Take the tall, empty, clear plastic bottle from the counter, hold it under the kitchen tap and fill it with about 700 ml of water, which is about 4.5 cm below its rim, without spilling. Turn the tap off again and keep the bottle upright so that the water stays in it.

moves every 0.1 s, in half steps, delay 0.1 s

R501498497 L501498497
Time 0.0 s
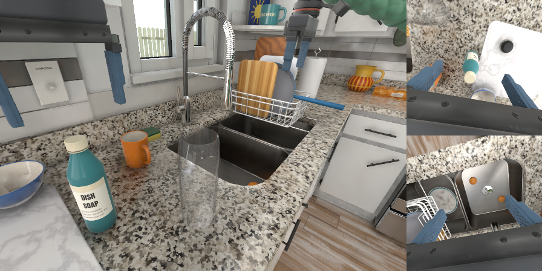C527 R569518396500600500434500425110e691484419 L459523309500600500434500425110e434487187

R498498494501498502500
R494500492502496503500
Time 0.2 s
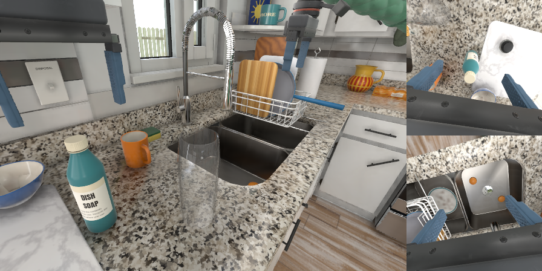C527 R569518396500600500434500425110e691484419 L459523309500600500434500425110e434487187

R487504484502490506500
R479508476504484509500
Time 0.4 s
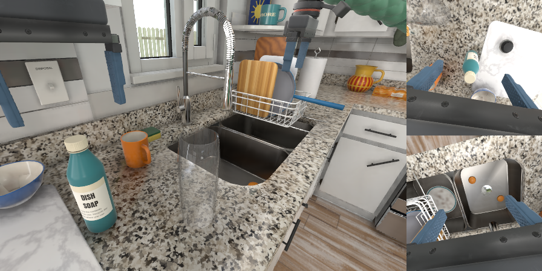C527 R568518395498600501436500423110e691484419 L459523309500600500434500425110e434487187

R473512470504478514500
R467516465505474518500
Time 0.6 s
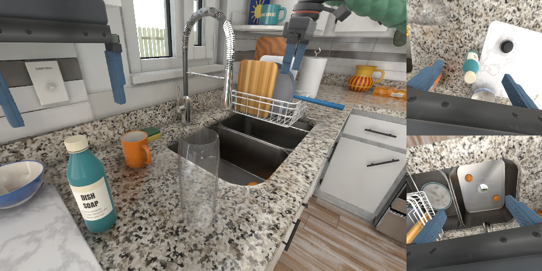C527 R565520393494600502441498419110e690484420 L459523309500600500434500425110e434487187

R464518461506472520500
R463518460504470521500e482500505
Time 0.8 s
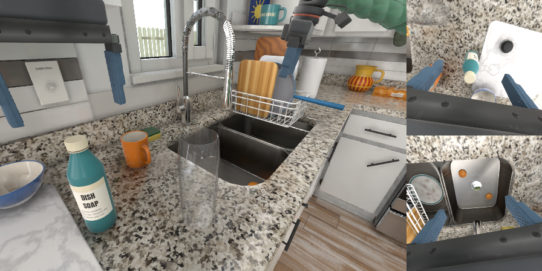C527 R560523388485599503453496412110e689485421 L459523309500600500434500425110e434487187

R461518459504470521500
R463518460504472521500
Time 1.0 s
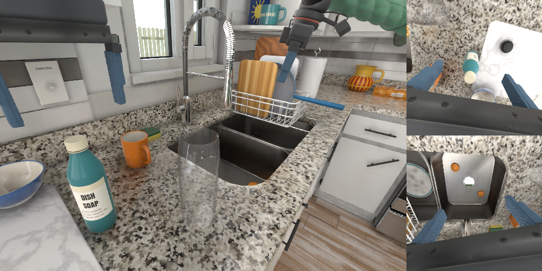C527 R556525384478597503463494407110e688485421 L459523309500600500434500425110e434487187

R462518458502470521500
R462518458502470521500
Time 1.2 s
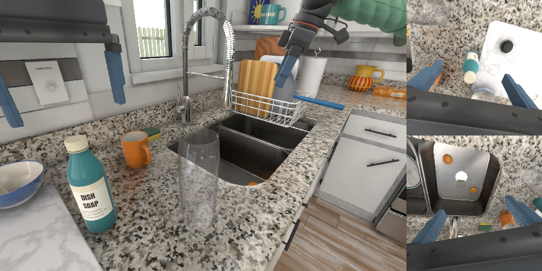C527 R553527381472596502471494404110e687486421 L459523309500600500434500425110e434487187

R462518458502470521500
R464520457501470523500e481512508
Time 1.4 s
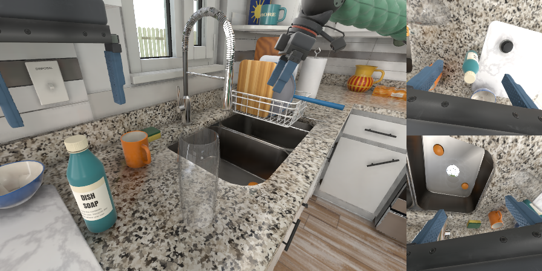C527 R548530376463593498486492401110e685488423 L459523309500600500434500425110e434487187

R465520458500472522500e484510508
R464518457500472522500e476514511
